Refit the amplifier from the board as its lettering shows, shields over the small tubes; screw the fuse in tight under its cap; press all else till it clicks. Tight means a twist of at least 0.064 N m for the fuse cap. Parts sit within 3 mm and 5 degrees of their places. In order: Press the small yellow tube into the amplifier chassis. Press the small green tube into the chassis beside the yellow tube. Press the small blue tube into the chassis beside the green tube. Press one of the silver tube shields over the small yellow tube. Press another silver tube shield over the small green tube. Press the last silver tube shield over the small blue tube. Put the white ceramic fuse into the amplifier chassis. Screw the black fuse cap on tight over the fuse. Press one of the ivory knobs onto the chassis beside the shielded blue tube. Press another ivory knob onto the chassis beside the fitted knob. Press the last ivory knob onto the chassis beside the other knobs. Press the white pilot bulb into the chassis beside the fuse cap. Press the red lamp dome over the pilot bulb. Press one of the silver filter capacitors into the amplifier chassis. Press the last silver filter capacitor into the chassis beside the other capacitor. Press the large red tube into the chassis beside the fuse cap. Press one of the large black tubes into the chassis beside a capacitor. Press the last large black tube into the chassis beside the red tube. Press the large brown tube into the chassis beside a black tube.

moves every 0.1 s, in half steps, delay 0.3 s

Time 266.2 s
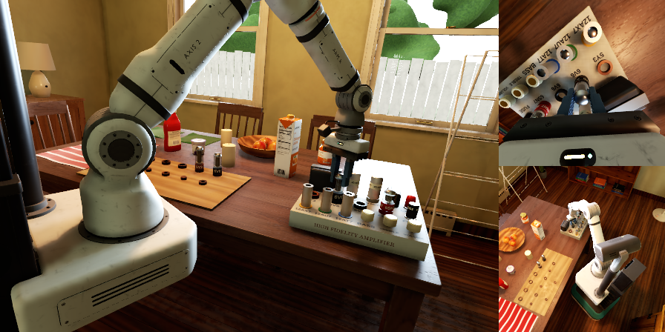C519 R568574440500600500441500581027e501458409

hold
hold
R498484499
R498468499
R500452500
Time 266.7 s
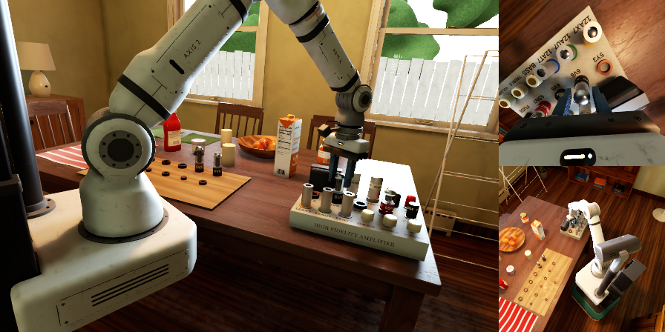C519 R568574440500600500441500581039e501458409

R495450503500500500505
R472460522
R441474543
R421486558
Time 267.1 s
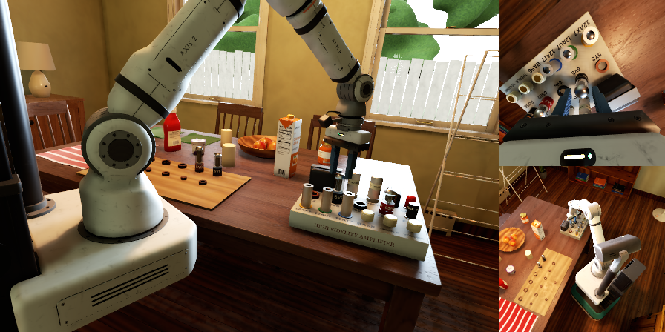C519 R567565440500600500441500581042e497455407

R413492564
R411496566
R410496568
R408498567
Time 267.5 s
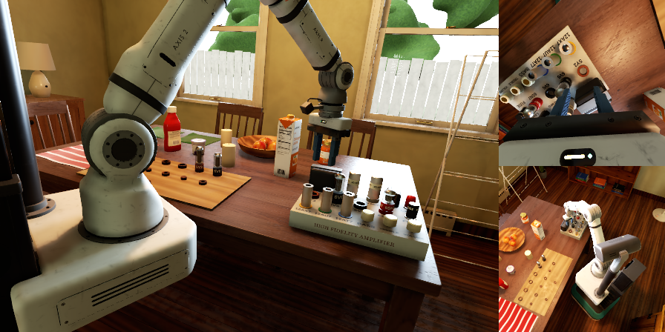C519 R552562451501600500441501581044e487450410

R408498567
R408498567
R408500567
R411500566
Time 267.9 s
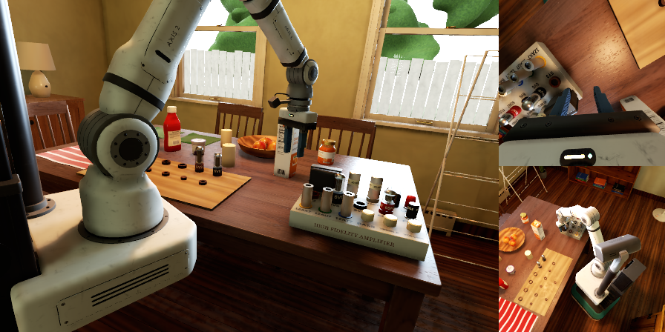C519 R533561466501600500441501581044e478448414

R411502566
R410502568
R408504567
R408506567
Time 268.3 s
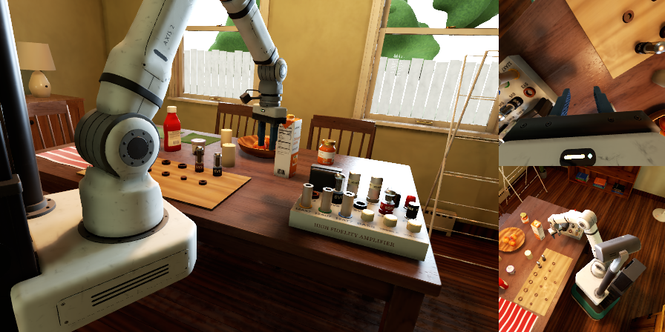C519 R513561481501600500441501581044e470447419

R410508568
R412514568
R415522563
R428532554
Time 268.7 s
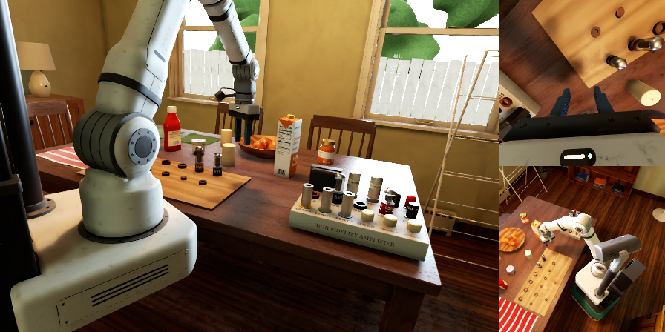C519 R494562495501600500441501581044e463449427

R444542539
R470542521
R490534508
R500518500
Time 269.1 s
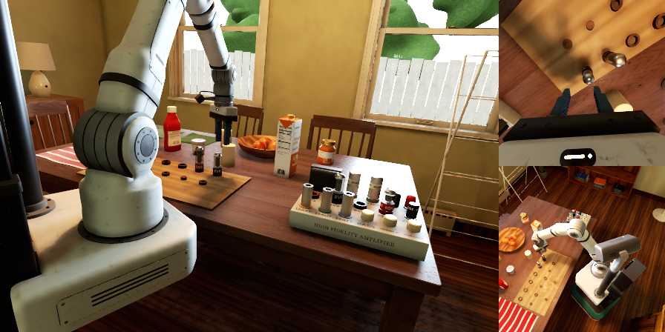C519 R478569507501600500441501581044e458453436

hold
hold
hold
hold
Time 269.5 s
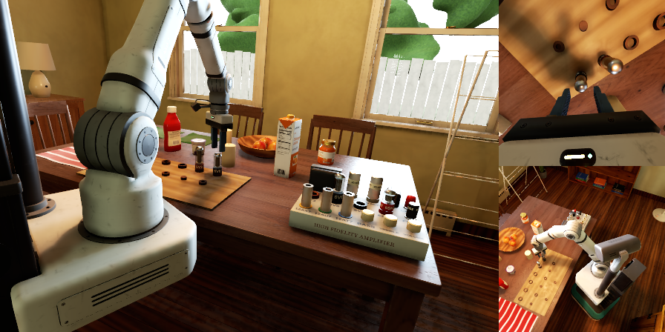C519 R477574508500600500441500581044e458455439

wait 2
R501512498
R499524496
R499538496
R499544498
R500538500
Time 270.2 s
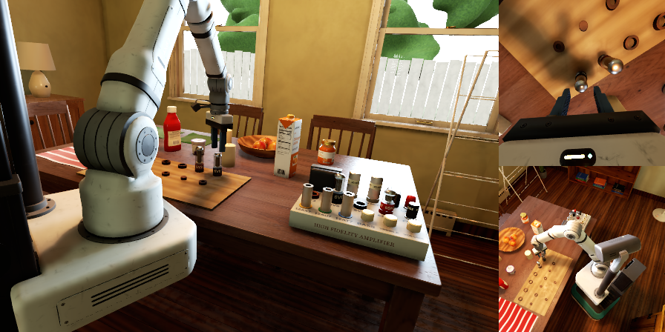C519 R477575507500600500441500581044e459456440

R500526500
R500512500
hold
hold
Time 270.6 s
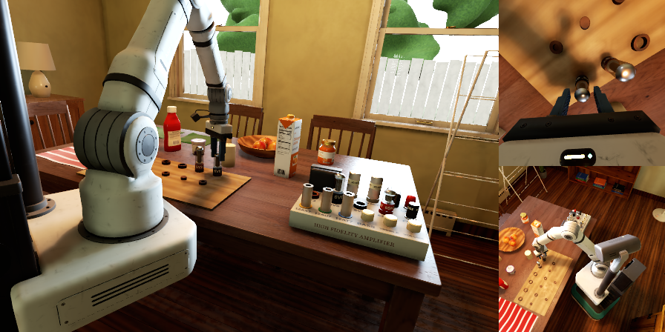C519 R477584507500600500441500581044e460459444

R500498500500500500460
R500498500500500500460
R500500500500500500460
R500500500500500500460
hold
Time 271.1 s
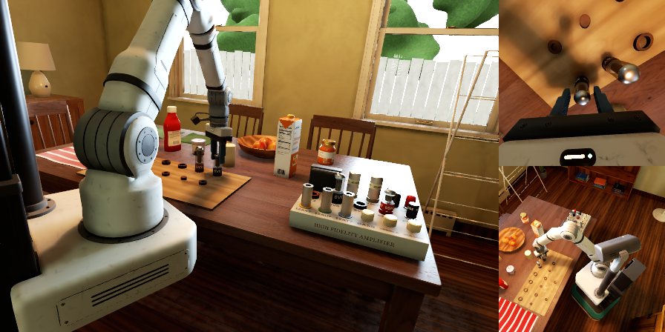C519 R477584507500600500441500581044e460460444

hold
hold
hold
R500482500
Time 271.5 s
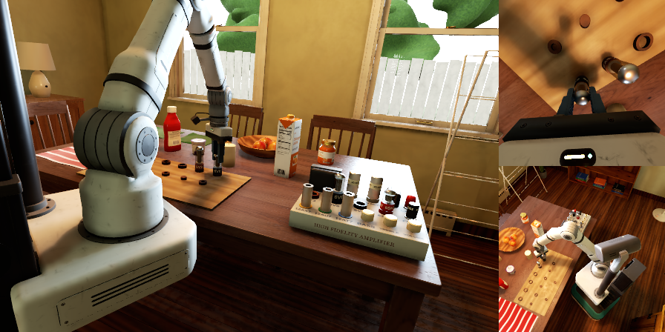C519 R477584507500600500441500581027e460460444

R500462500
R503434497
R507412496
R518400488
R530402479500500500500
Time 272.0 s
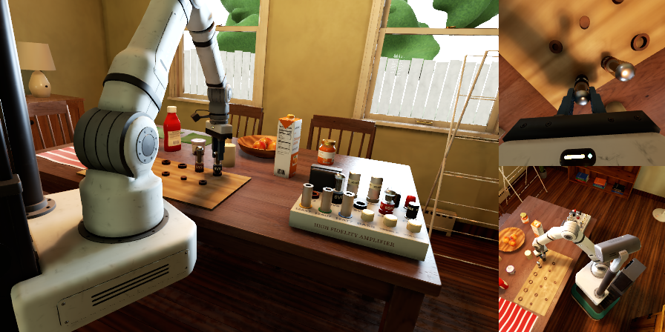C519 R477579507500600500441500581027e459456440

R548414467
R562428458
R575450449
R583472443
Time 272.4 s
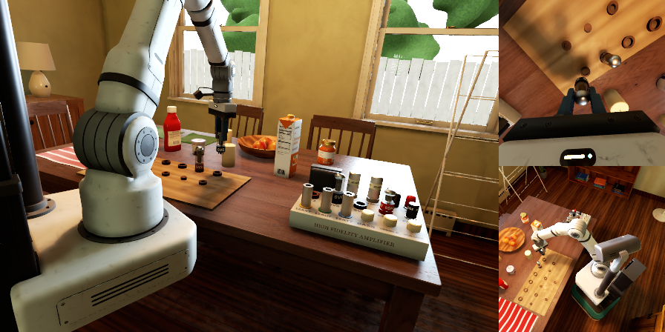C519 R482559504500600501441500581027e459448427

R588488438
R588498438
R590500439
R590500439
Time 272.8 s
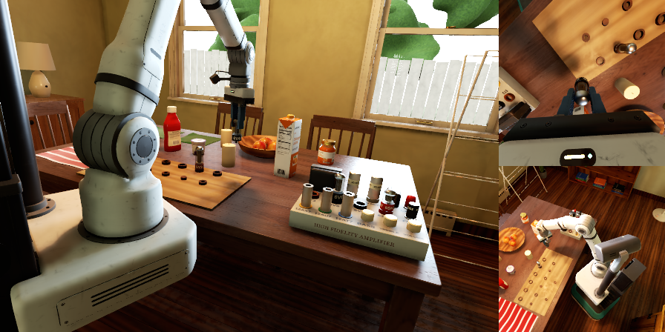C519 R498549492500600501441499581027e463445418

R590500439
R588500438
R588500438
R590500439
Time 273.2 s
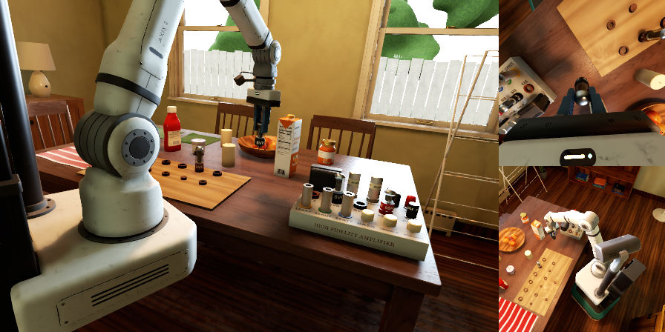C519 R518549479500600501441500581027e469445414

R590500439
R590500439
R590500439
R588500438
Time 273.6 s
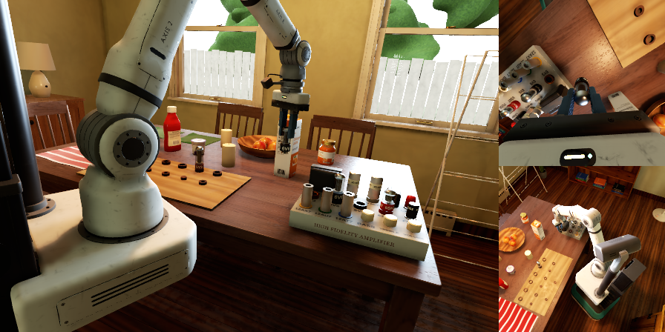C519 R537549465500600501441500581027e477446410

R588500438
R590498439
R590500439
R588504440
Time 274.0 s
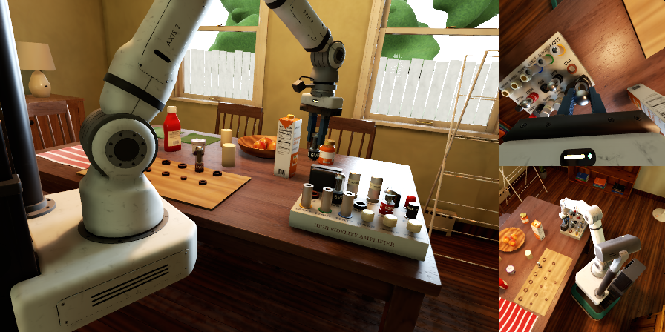C519 R556549452500600500441500581027e487449407

R579526444
R566550453
R542566472
R520568489
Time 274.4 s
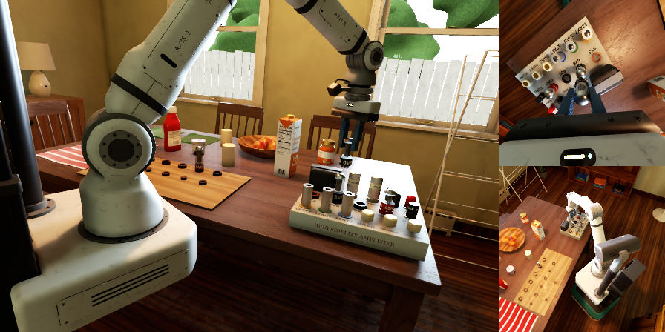C519 R575550439500600500441500581027e498455404

R503556497
R501536498
R498516499
R498506499
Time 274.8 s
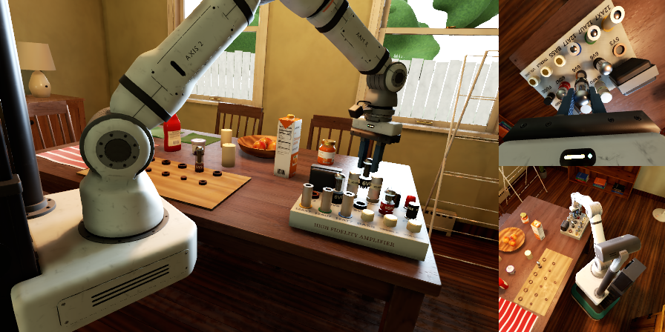C519 R582564434500600500441500581027e506461405

hold
hold
hold
hold
